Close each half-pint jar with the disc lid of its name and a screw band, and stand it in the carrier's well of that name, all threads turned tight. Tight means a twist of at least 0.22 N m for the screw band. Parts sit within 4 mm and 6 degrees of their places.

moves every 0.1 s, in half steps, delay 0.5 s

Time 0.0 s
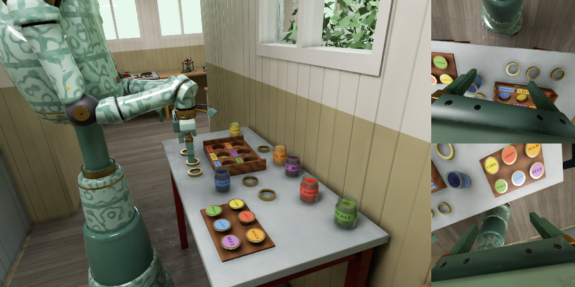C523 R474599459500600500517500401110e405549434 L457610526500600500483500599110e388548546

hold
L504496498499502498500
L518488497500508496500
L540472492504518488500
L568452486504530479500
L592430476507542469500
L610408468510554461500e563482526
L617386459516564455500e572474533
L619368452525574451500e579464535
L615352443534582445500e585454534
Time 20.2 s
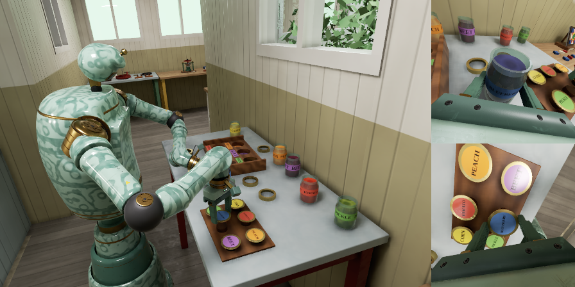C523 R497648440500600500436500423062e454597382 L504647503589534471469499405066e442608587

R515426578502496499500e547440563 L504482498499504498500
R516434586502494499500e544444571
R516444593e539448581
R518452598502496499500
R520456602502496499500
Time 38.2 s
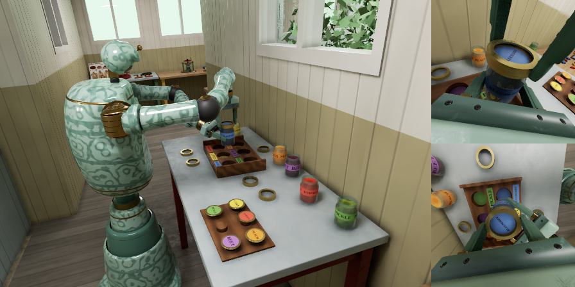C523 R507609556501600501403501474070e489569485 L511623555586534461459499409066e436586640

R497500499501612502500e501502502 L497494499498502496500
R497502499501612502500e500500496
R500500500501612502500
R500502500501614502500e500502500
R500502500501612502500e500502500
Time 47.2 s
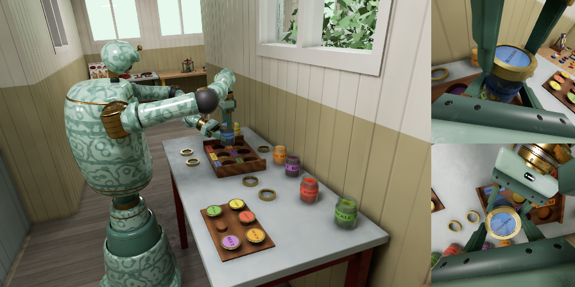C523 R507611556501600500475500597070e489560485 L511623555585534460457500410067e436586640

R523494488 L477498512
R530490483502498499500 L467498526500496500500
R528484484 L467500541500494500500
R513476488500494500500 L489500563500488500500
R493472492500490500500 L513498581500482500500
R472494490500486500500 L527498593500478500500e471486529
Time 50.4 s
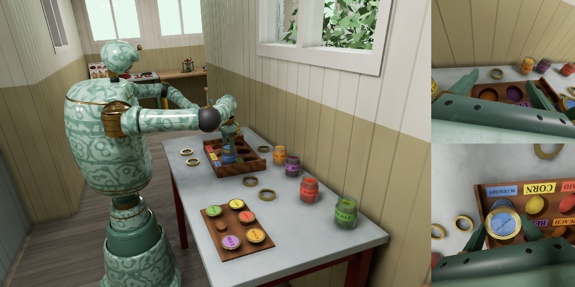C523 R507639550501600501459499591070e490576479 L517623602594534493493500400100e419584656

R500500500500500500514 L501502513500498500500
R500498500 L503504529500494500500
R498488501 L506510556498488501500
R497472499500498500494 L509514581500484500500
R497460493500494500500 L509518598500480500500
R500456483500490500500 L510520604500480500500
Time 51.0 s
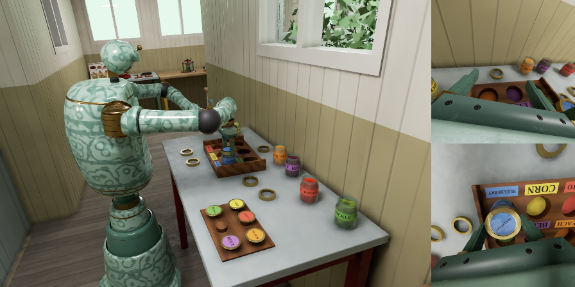C523 R507641550501600501459499591070e490577479 L517623602594534493493500400100e419584656

R502466456500480500500 L511522606500478500500e483498511
R502482426500470500500 L511522606501478502500e488498507
R504496403500466500500 L512520603501478502500e489504505
R505504394498466501500 L509522602500478500500e493508503
R505512394498468501500 L507526592500480500500
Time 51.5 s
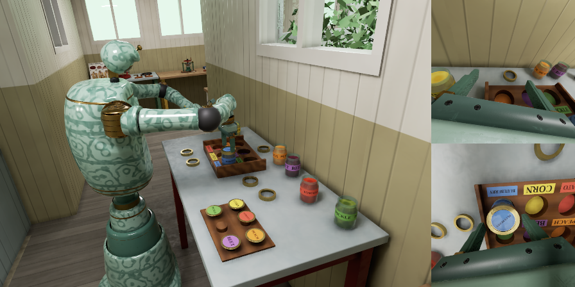C523 R507636550501600501457500590078e490574478 L518627618594534504504500400100e414585659

R505516394499468503500 L506526578500482500500
R505520394499468503500 L504522548500488500500
R505520394500470500500 L500518522500492500500
R503520395500470500500 L500510506
R503520395498470501500 L499504503
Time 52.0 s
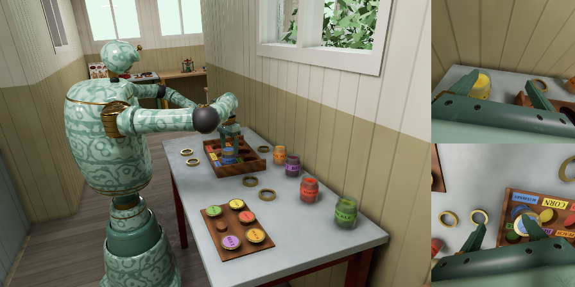C523 R508632530501600501436500577078e488570460 L521633646591535522523500403100e411586661

R503522397498470501500
R504524399500470500500
R504530399500468500500
R504534403497468499500
R503540423497470499500
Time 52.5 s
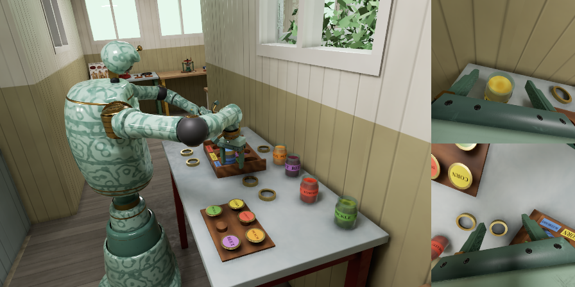C523 R510637503500600501417500556078e479570437 L522638658589535530533500406100e411588660

R502542447500476500500
R502536473500486500500
R501524491
R498512501
R498504501
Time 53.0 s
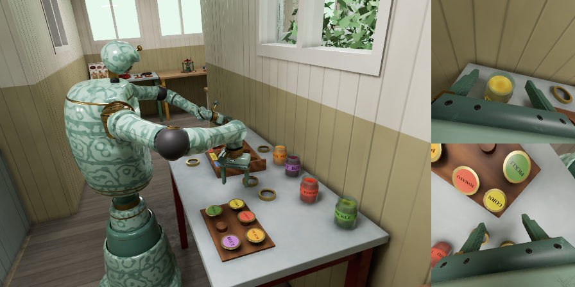C523 R512644476500600501405500530078e466573421 L522638658589535531533500406100e411589660

hold
R500500500
hold
hold
hold
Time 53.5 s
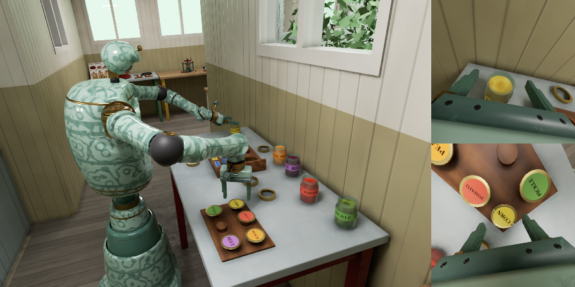C523 R512652469500600500402500518078e464575418 L522638658589535531533500406100e411589660

hold
R497502499 L500508500500498500500
R497508499 L503520501
R497516499 L508540503502498499500
R498522501 L509554505
R498524501 L505560502
R497522499 L503552501
R497514499 L501536502
R498506501 L500520500
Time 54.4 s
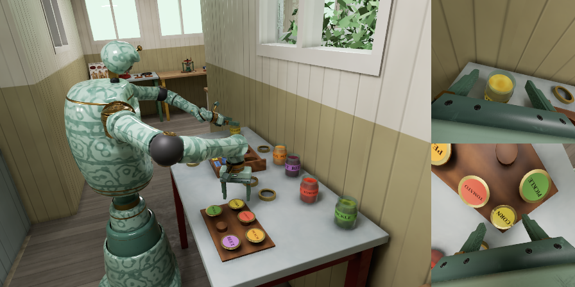C523 R512653469500600500402500519078e464575418 L522640658588535531534499406100e412590659

R498502501 L498510501
R498502501 L498506501
hold
hold
R499500498497500499477 L499498498500500500460
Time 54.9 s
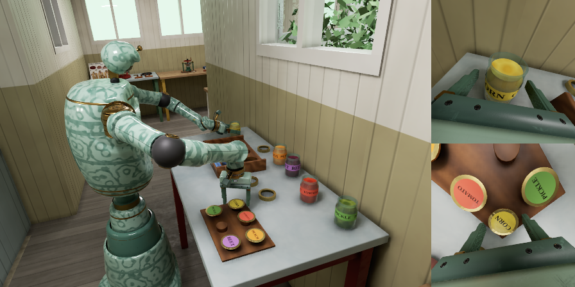C523 R511659469500600500402500519078e464577419 L524654659588534532534500406100e415598654

L499498498499500498460
R500498500500500500500 L500498500499500498466
L500500500500500500500
hold
hold
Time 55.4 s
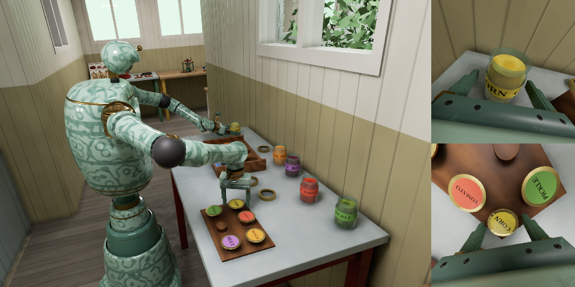C523 R511660469500600500402500518078e464577419 L524655659588534532534500406100e415599654

R498500501500500500490
hold
hold
hold
hold
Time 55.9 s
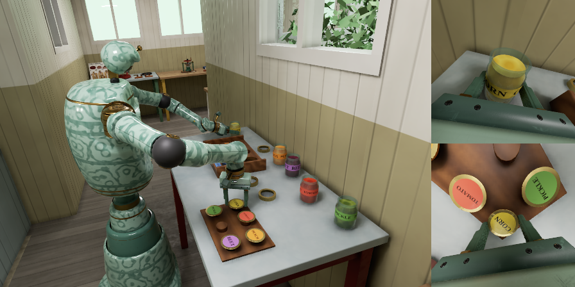C523 R511660469500600500402500518062e465577419 L524655659588534532534500406066e415600654

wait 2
R503500501
hold
R500500500
hold
R500498500 L500498500
R498486501 L498484501
R499474503500498500500 L499464498
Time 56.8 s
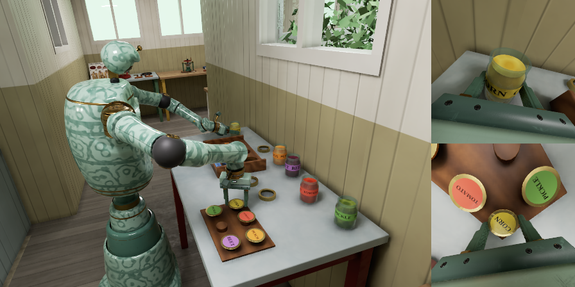C523 R512660469500600500402500518062e465577420 L524655659588534532534500406066e415600654

R498466516500492500500 L498432486502510499500
R497462536500484500500 L495410465502520499500
R496452564500474500500 L492410438500526500500e483440526
R495442584500466500500 L491424413499528498500e490450517
R495438593500462500500 L488442395499528498500
R495436593501460502500 L486458387500526500500
R495434595503460501500 L484468381500524500500
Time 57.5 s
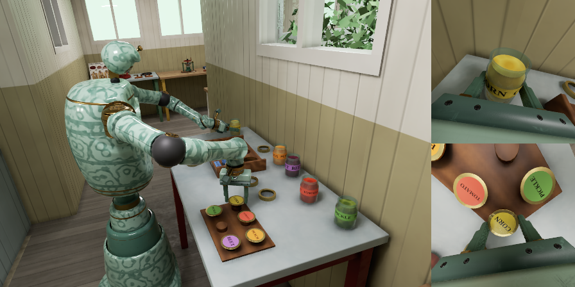C523 R512655470500600500401500516062e465576419 L524649657589534530532500405066e414595656

R495432595502460499500 L483476378499524498500
R495434593500462500500 L483482378499524498500
R495434593500462500500 L483486379499524498500
R495434595502460499500 L483486379500522500500
R495434595502460499500 L481486378500522500500e541498473
